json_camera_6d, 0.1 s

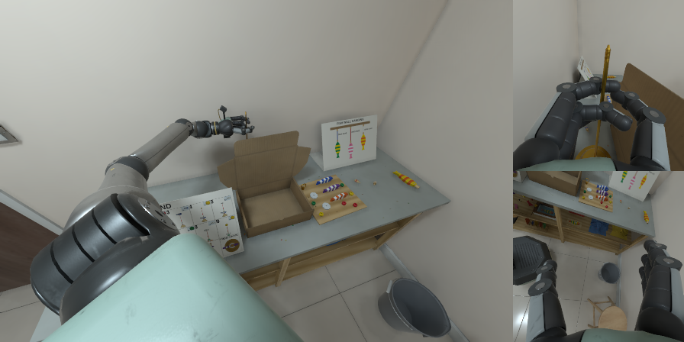R 588 328 161, -11 -5 99, 83 -55 7, 126, tips 0 -75 145, 23 74 147, 0 74 147, -23 74 147. L -26 -214 792, 98 -14 15, 20 68 -70, 0, tips 0 27 139, 23 17 124, 0 25 92, -23 17 125. Base. Head 41 44. Camera 779, 0 -72 -69
{"right": {"position": [0.588, 0.328, 0.161], "rotation": [-0.543, -0.833, -0.106, 0.832, -0.551, 0.067], "gripper": 0.126, "thumb": [0.000, -0.075, 0.145], "index": [0.023, 0.074, 0.147], "middle": [0.000, 0.074, 0.147], "ring": [-0.023, 0.074, 0.147]}, "left": {"position": [-0.026, -0.214, 0.792], "rotation": [0.004, -0.720, -0.693, 0.204, 0.680, -0.705], "gripper": 0.000, "thumb": [0.000, 0.027, 0.139], "index": [0.023, 0.017, 0.124], "middle": [0.000, 0.025, 0.092], "ring": [-0.023, 0.017, 0.125]}, "base": [0.000, 0.000, 0.000], "head": [0.708, 0.765]}

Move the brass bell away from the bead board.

{"right": {"position": [0.588, 0.329, 0.161], "rotation": [-0.544, -0.833, -0.107, 0.832, -0.551, 0.066], "gripper": 0.126, "thumb": [0.000, -0.075, 0.145], "index": [0.023, 0.074, 0.147], "middle": [0.000, 0.074, 0.147], "ring": [-0.023, 0.074, 0.147]}, "left": {"position": [-0.027, -0.252, 0.757], "rotation": [0.008, -0.721, -0.693, 0.203, 0.680, -0.705], "gripper": 0.000, "thumb": [0.000, 0.027, 0.139], "index": [0.023, 0.023, 0.117], "middle": [0.000, 0.020, 0.104], "ring": [-0.023, 0.023, 0.117]}, "base": [0.000, 0.000, 0.000], "head": [0.708, 0.765]}
